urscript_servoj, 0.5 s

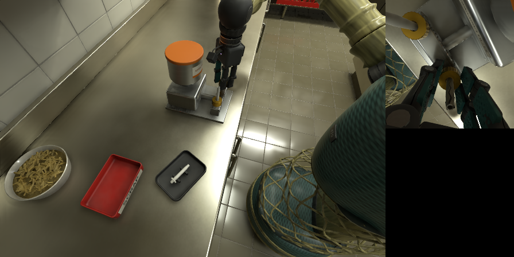R joints 115 39 82 119 110 87 -147, 591 -52 89, 1 0 -100, 71 -70 0, 31. Torso joints 455. Camera 483 461 536, 24 -51 -83, -92 -39 -2
servoj([2.0032, 0.6723, 1.4316, 2.0780, 1.9250, 1.5223, -2.5573])
rq_move(184)
set_torso([0.455])

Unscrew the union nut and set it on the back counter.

servoj([1.9859, 0.6732, 1.4581, 2.0786, 1.9195, 1.5448, -2.8147])
rq_move(206)
